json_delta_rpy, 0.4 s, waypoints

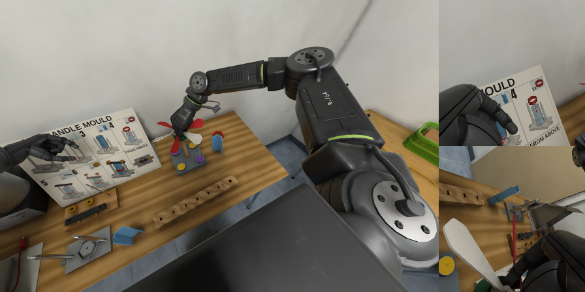R 533 -84 218, 29 17 -94, -50 86 0, 9, tips 15 23 105, 13 52 105, 5 37 62, -8 34 56, -18 32 49. L 538 243 292, -6 -57 -82, -98 21 -7, 16, tips 13 -19 105, 13 -60 106, 5 -36 62, -9 -33 56, -18 -33 50. Base. Head -27 54. Camera 121 -33 654, 52 -27 -81, -46 -89 0

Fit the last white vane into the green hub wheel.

{"right": {"position": {"x": -1.4, "y": 0.0, "z": 1.3}, "rotation": {"roll": 0.2, "pitch": -0.5, "yaw": -0.3}, "grip": 0.07, "thumb": {"thumb_x": -1.6, "thumb_y": 3.2, "thumb_z": -0.2}, "index": {"index_x": -0.4, "index_y": -0.2, "index_z": 0.5}, "middle": {"middle_x": -0.1, "middle_y": -0.6, "middle_z": -0.1}, "ring": {"ring_x": 0.0, "ring_y": 0.0, "ring_z": 0.2}, "little": {"little_x": -0.1, "little_y": 1.0, "little_z": 1.4}}, "left": {"position": {"x": -1.5, "y": 0.6, "z": 0.5}, "rotation": {"roll": 0.0, "pitch": -0.1, "yaw": 0.0}, "thumb": {"thumb_x": 0.7, "thumb_y": 0.5, "thumb_z": 0.0}, "index": {"index_x": -0.4, "index_y": 1.1, "index_z": 0.0}, "middle": {"middle_x": -0.4, "middle_y": 0.1, "middle_z": -0.3}, "ring": {"ring_x": 0.0, "ring_y": 0.0, "ring_z": -0.1}, "little": {"little_x": 0.2, "little_y": 0.1, "little_z": 0.0}}, "base": {"forward": 0.0, "left": 0.1, "turn_left": 0.0}}
